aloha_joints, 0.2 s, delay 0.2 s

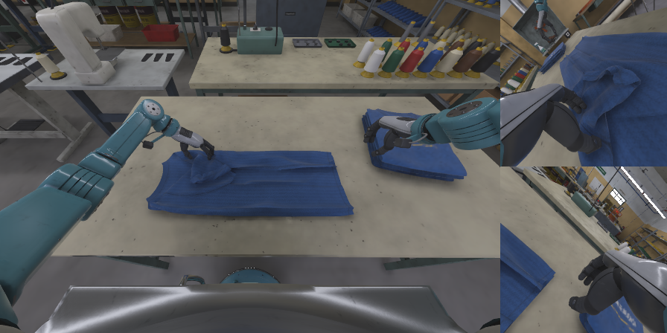R joints -24 140 -7 119 11 -17 129, 499 -376 152, 9 0 -100, 100 0 9, 36, tips 15 21 124, 21 72 125, 4 72 125. L joints 59 25 -39 54 82 -83 -80, 566 201 18, 1 -3 -100, 0 100 -3, 61, tips 15 -10 124, 21 -86 125, 4 -86 125. Torso joints 286. Base. Head 0 54. Camera 148 0 532, 58 0 -81, 0 -100 0
[1.035, 0.433, -0.679, 0.936, 1.430, -1.447, -1.399, 0.63, 0.015, -0.010, 0.124, 0.021, -0.086, 0.125, 0.004, -0.086, 0.125, -0.427, 2.441, -0.117, 2.073, 0.197, -0.304, 2.250, 0.37, 0.015, 0.021, 0.124, 0.021, 0.072, 0.125, 0.004, 0.072, 0.125, 0.286, 0.000, 0.000, 0.000, 0.000, 0.948]

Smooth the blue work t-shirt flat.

[1.033, 0.430, -0.681, 0.928, 1.427, -1.444, -1.405, 1.00, 0.015, 0.025, 0.117, 0.021, -0.115, 0.120, 0.005, -0.121, 0.122, -0.426, 2.442, -0.117, 2.073, 0.198, -0.303, 2.250, 0.38, 0.015, 0.020, 0.124, 0.021, 0.072, 0.125, 0.004, 0.072, 0.125, 0.286, 0.000, 0.000, 0.000, -0.002, 0.948]
